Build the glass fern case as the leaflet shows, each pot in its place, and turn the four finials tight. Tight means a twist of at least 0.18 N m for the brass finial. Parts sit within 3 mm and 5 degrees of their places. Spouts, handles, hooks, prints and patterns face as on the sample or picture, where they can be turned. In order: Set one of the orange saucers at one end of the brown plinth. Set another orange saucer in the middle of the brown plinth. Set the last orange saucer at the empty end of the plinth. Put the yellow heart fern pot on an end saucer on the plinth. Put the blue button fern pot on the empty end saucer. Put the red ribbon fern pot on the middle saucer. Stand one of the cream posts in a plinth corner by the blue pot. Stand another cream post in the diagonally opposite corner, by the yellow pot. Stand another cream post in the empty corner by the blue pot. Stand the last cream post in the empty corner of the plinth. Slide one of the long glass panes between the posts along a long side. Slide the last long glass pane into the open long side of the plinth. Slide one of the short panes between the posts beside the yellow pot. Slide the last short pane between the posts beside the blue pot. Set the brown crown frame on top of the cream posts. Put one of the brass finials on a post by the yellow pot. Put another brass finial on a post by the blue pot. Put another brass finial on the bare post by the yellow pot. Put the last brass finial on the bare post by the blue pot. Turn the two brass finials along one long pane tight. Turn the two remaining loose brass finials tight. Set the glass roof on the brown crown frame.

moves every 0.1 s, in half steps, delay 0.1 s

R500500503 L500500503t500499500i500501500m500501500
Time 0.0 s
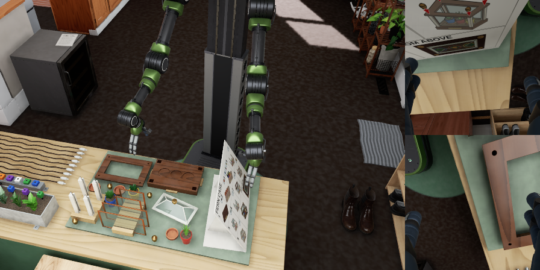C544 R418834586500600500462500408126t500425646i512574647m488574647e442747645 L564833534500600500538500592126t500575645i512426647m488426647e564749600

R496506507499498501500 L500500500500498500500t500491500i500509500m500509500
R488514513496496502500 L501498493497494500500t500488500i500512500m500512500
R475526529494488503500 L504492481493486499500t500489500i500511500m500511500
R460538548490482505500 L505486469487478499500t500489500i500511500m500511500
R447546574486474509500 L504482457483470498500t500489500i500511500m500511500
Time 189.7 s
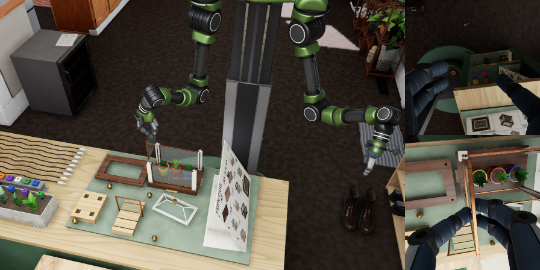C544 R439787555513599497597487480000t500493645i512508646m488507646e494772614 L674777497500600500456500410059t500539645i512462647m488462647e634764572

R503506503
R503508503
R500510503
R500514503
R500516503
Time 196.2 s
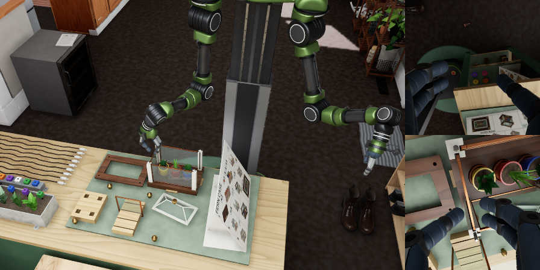C544 R440813553513599490594484469019t500481645i512517647m488518646e499772622 L674777497500600500456500410059t500539645i512462647m488462647e634764572

R505502486481544494500t500502500i500499500m500498500
R505504483481546494500t500505499i500495499m500496499
R505502483481546494500t500510496i500491497m500492497
R505502483481548494500t500501500i500499500m500499500
R505502483480548495500t500496502i500504501m500503501
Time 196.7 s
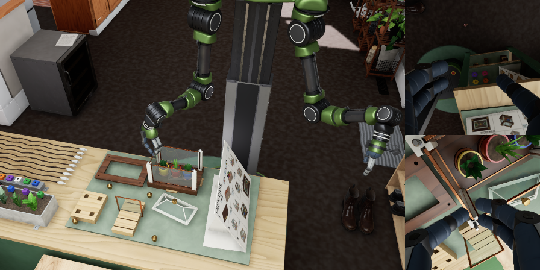C544 R441812549512596474580475445005t500489643i512510645m488512645e499773622 L674777497500600500456500410059t500539645i512462647m488462647e634764572

R505502480480548495500
R505502480480548495500t500496502m500503501
R505502480481548494500m500501501
R505502480481548494500
R505502480481548494500
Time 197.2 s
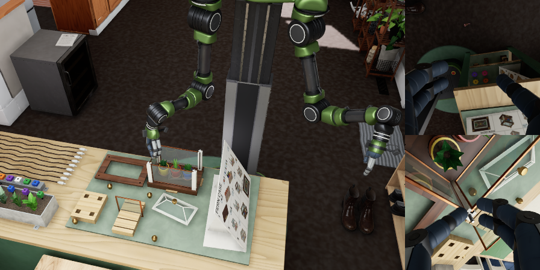C544 R442812544502590457554463424012t500485645i512514646m488515646e500773623 L674777497500600500456500410059t500539645i512462647m488462647e634764572

R504502481481548494500
R504502481480548492500
R502500480481548494500
R504500479481548494500
R501502479481548494500
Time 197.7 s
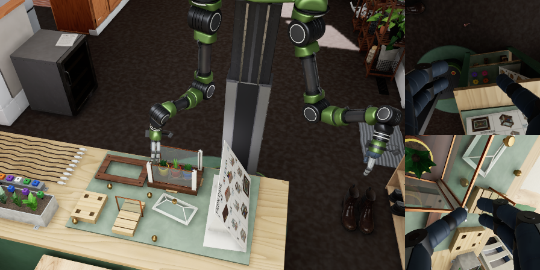C544 R443812539490584447524450417012t500485646i512514646m488515647e501773624 L674777497500600500456500410059t500539645i512462647m488462647e634764572

R501502479481548494500
R499502477481548494500
R498502479483548492500
R495504479483548492500
R494504478483548492500
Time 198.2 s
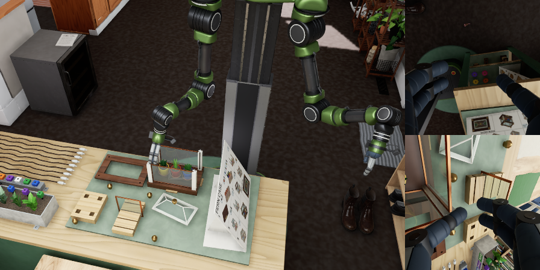C544 R443812534474578443494439421012t500485646i512514646m488515647e501773624 L674777497500600500456500410059t500539645i512462647m488462647e634764572

R492504476483548492500
R491502475483548492500
R491504475483548492500
R489504476483548492500
R489506476483548492500
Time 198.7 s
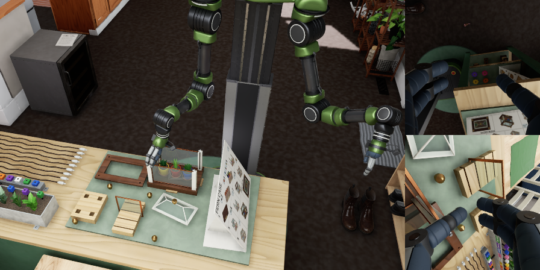C544 R441812529459573445466432435012t500485646i512514646m488515647e500773622 L674777497500600500456500410059t500539645i512462647m488462647e634764572

R489506476483548492500
R489508476484548491500
R488506475484548491500
R489508476484548491500
R487508476484548491500
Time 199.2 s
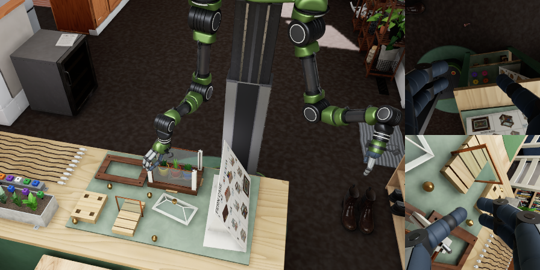C544 R438813523446570453443429459012t500485646i512514646m488515647e498772618 L674777497500600500456500410059t500539645i512462647m488462647e634764572

R487508476484548491500
R487508476484548491500
R488510475484548491500
R488508475484548488500
R485508475484548488500
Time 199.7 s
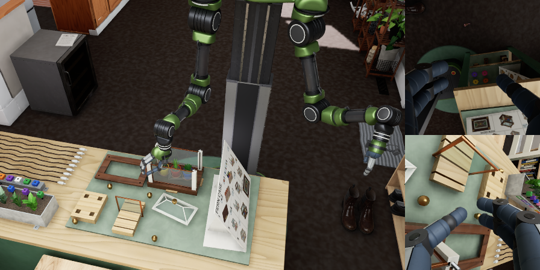C544 R436814519437569465430430486012t500485646i512514646m488515647e496772614 L674777497500600500456500410059t500539645i512462647m488462647e634764572

R485508475484548488500
R485508475486548489500
R485506475486548489500
R484506476486548489500
R482506475484548488500
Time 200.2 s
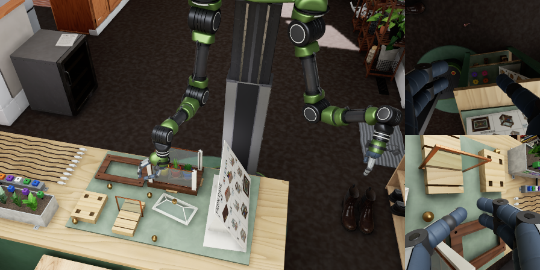C544 R433816514433572480426436517012t500485646i512514646m488515647e493770607 L674777497500600500456500410059t500539645i512462647m488462647e634764572

R484508476484548488500
R484506474485548486500
R484506476485548486500
R482506475485548486500
R482506475485548486500
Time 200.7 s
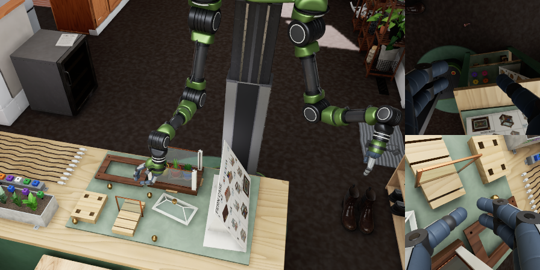C544 R430817509435576495432445548012t500485646i512514646m488515647e490768599 L674777497500600500456500410059t500539645i512462647m488462647e634764572

R482506475485548486500
R482506475485548486500
R481506477485546486500
R481506477485546486500
R479506475485546486500
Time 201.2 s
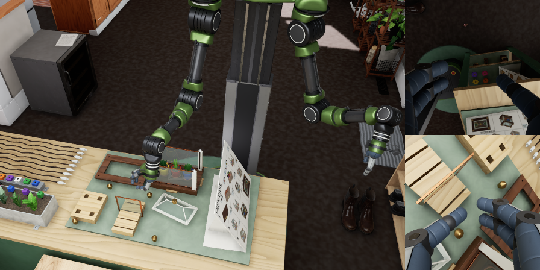C544 R427818504443582508448457574012t500485646i512514646m488515647e486765591 L674777497500600500456500410059t500539645i512462647m488462647e634764572

R479506475485548486500
R480508478485548486500
R480508478484548485500
R480508478484548485500
R481508479484548485500
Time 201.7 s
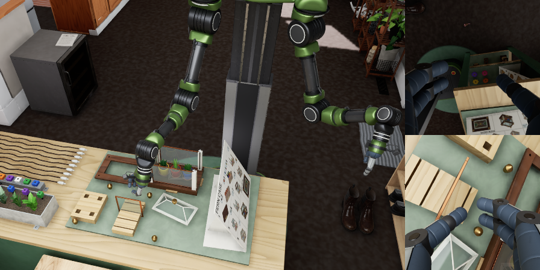C544 R423819499456588516472469591012t500485646i512514646m488515647e481760583 L674777497500600500456500410059t500539645i512462647m488462647e634764572

R481510479485546486500
R481512479485546486500
R481514482485546486500
R481512485485546486500
R484514488487542485500
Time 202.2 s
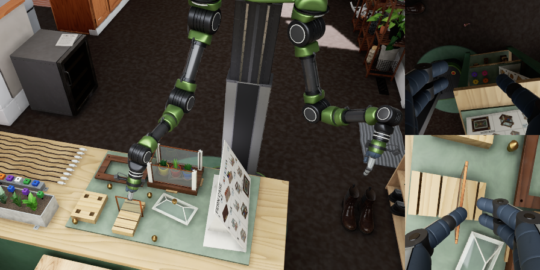C544 R419822494473594519504481598012t500485646i512514646m488515647e475754576 L674777497500600500456500410059t500539645i512462647m488462647e634764572

R487512491490534488500
R490510493491524492500
R494508497496516496500
hold
R499502501499504499500
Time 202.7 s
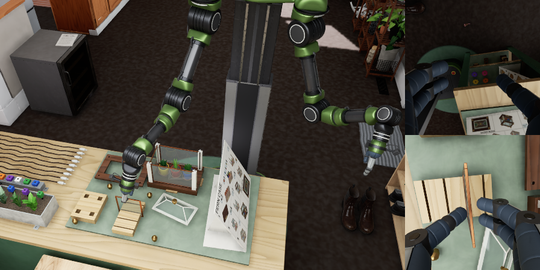C544 R417824492483597518523486596012t500485646i512514646m488515647e472751573 L673777497500600500456500410059t500539645i512462647m488462647e634764572

hold
hold
hold
R500506500
R500514500499500501500
R500524500
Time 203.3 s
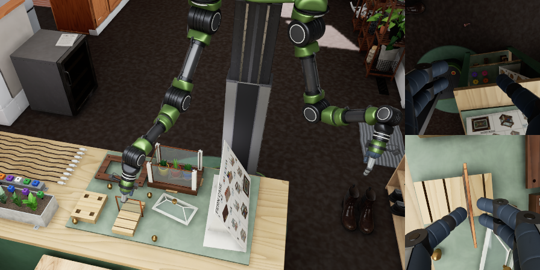C544 R417824492484597517524487596012t500485646i512514646m488515647e472751573 L673777497500600500456500410059t500539645i512462647m488462647e634764572

R499532501
R499534501
R499532501500498503500
R499526501
R499518501
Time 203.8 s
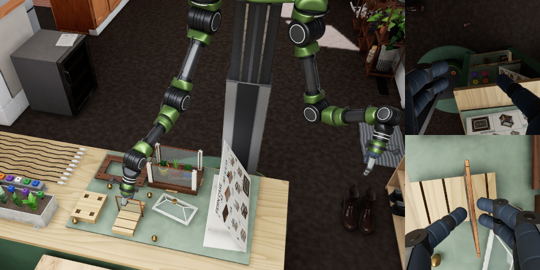C544 R417829492483597517524487596012t500485646i512514646m488515647e471750572 L674777497500600500456500410059t500539645i512462647m488462647e634764572

R499512501500500500500
hold
hold
R500502503t500504500i500497501m500496500
Rt500505500i500496501m500495500
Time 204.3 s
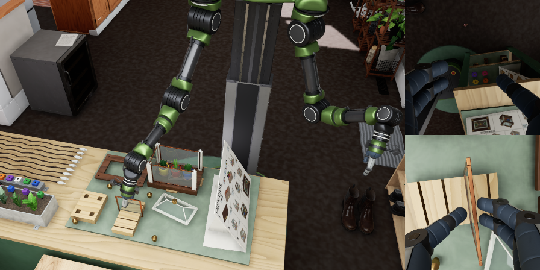C544 R417832492482597517524487596012t500485646i512514646m488514647e471749571 L674777497500600500456500410059t500539645i512462647m488462647e634764572

Rt500505500i500495500m500495500
Rt500505500i500494500m500495500
Rt500505500i500494500m500495500
Rt500501500i500497500m500497500
Rt500510495i500492496m500492496
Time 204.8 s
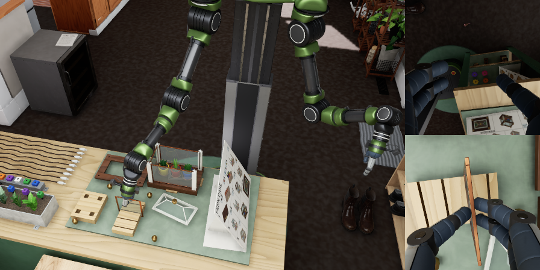C544 R417832492482597517524487596001t500490646i512509647m488509647e471749571 L674777497500600500456500410059t500539645i512462647m488462647e634764572

Rt500520488i500485491m500485492
R499500501t500527482i500479488m500479488
R500494500t500526484
R500486500i500479489
R501474501m500479489
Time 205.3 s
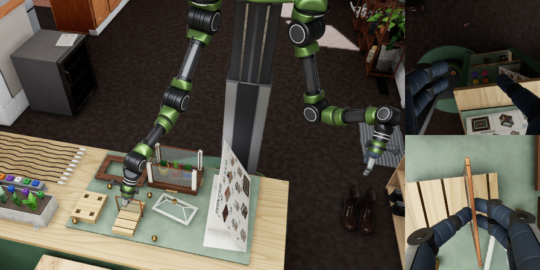C544 R417832492483597517524487596000t500493644i512507646m488507646e471749571 L673777497500600500456500410059t500539645i512462647m488462647e634764572

R500462503
R500448503
R504442504500498500500
R514442511500492500500
R527442518500484500500
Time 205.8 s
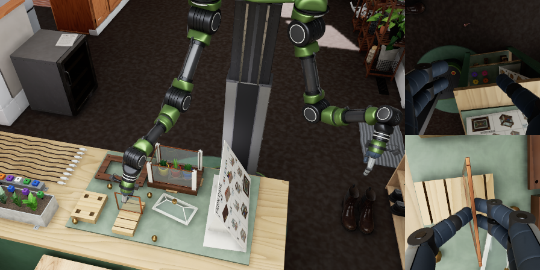C544 R417823492482597517523487596000t500493644i512507646m488507646e473753575 L673777497500600500456500410059t500539645i512462647m488462647e634764572

R546446530500474500500
R562446536500466500500
R575446546500458500500
R582442550501454501500
R585442553501452501500
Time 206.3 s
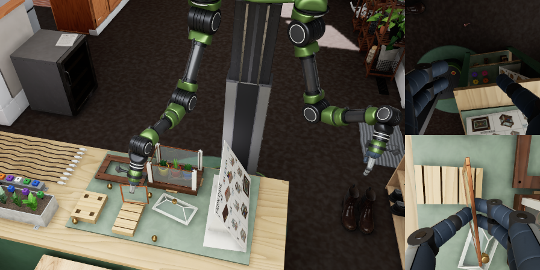C544 R426812497479597513506488599000t500493644i512507646m488507646e480760584 L673777497500600500456500410059t500539645i512462647m488462647e634764572

R585440555500452500500
R585440555501452499500
R585442555501450499500
R584442557501450499500t500524486
R584444557501450499500
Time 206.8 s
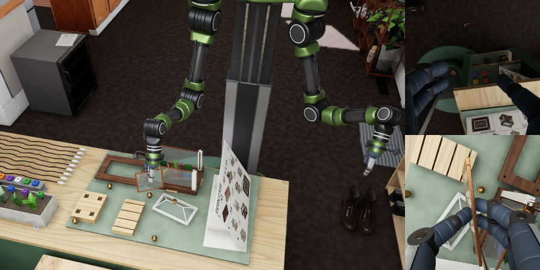C544 R444800507475597506473488595000t500493644i512507646m488507646e488767597 L674777497500600500456500410059t500539645i512462647m488462647e634764572

R582448558501450499500
R582454558501450499500
R583462561501452499500
R583472564501452499500
R581482565501452499500
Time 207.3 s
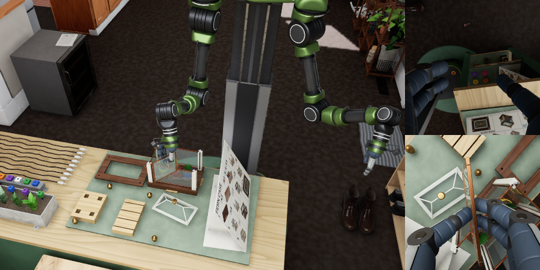C544 R461790518475597497442487580000t500493644i512507646m488507646e494771607 L674777497500600500456500410059t500539645i512462647m488462647e634764572

R580490567501450499500
R581496565501450499500
R581500568501450499500
R583502567501452499500
R580502564501452499500
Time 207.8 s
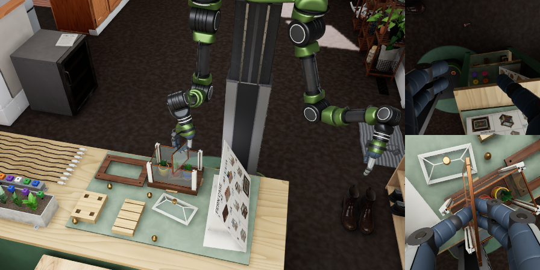C544 R479787532477597488416487553000t500493644i512507646m488507646e501773622 L674777497500600500456500410059t500539645i512462647m488462647e634764572

R574502556501456499500
R565504547501460499500i500478488m500479488
R551504537501468499500
R536504526501478499500
R520502516501488499500
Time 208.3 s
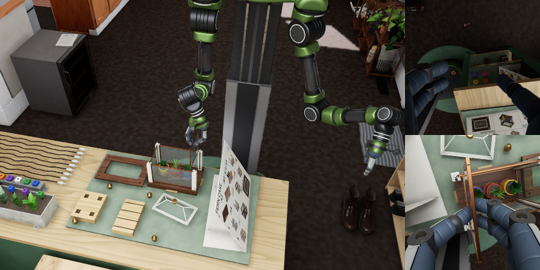C544 R492787541481597483405487529000t500493644i512507646m488507646e503772630 L674777497500600500456500410059t500539645i512462647m488462647e634764572

hold
hold
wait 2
R499502501
R500504500500498500500
R500506500500498503500
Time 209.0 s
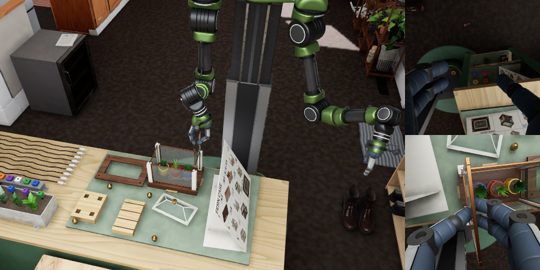C544 R495787543483597483404487524000t500493644i512507646m488507646e503772632 L674777497500600500456500410059t500539645i512462647m488462647e634764572

R500506500500496503500
R501508501
R500510503
R500514503
R497518503
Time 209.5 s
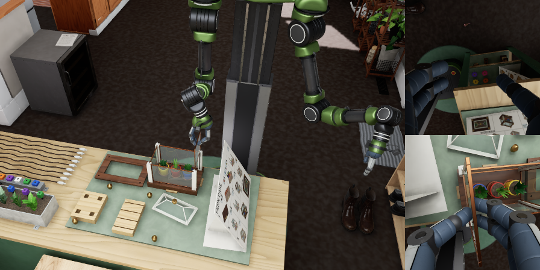C544 R496789542482597483403486522000t500493644i512507646m488507646e503772632 L674777497500600500456500410059t500539645i512462647m488462647e634764572

R497518503
R497516503
hold
hold
R500502503t500523487
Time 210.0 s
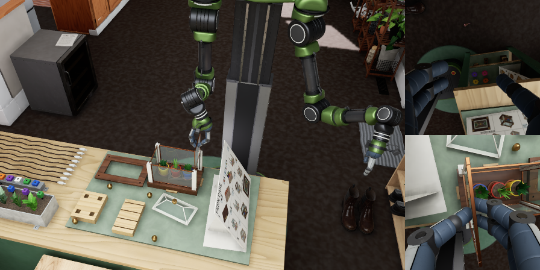C544 R495791542482597483403486522000t500493644i512507646m488507646e503772633 L674777497500600500456500410059t500539645i512462647m488462647e634764572

hold
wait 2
R499504504
R499504504500502500500
R499506504
R500506503
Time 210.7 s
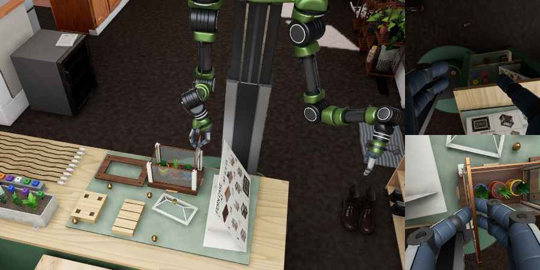C544 R496792543482597483404486523000t500493644i512507646m488507646e503772634 L674777497500600500456500410059t500539645i512462647m488462647e634764572

R500508503
R499510501
R499514501
R499514501
hold
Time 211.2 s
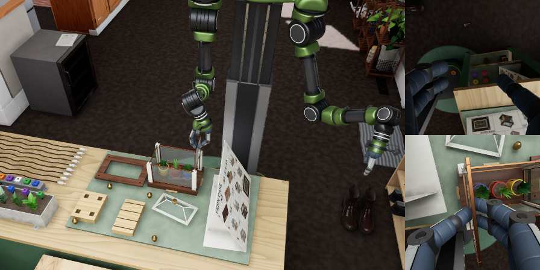C544 R496794543482597483404486523000t500493644i512507646m488507646e503772634 L674777497500600500456500410059t500539645i512462647m488462647e634764572

hold
R499504504
hold
hold
hold
